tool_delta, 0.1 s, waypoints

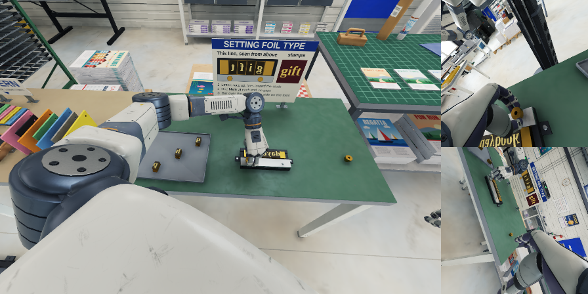R 523 440 57, 34 91 25, -41 -10 91, 96, tips 15 -12 123, 21 106 124, 4 106 125, -13 107 122, -28 104 102. L 114 595 377, 0 100 0, -21 0 98, 18, tips 14 -30 124, 23 -64 125, 5 -63 126, -10 -43 56, -22 -42 51. Base. Head 37 54. Camera 649, 0 81 59, 100 0 0

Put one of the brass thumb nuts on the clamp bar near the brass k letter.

R500500500500500501500t500500500i500500500 L500500498500501544485t503479493i499510497m500510496r501501501l501501501 B500500500 E501499
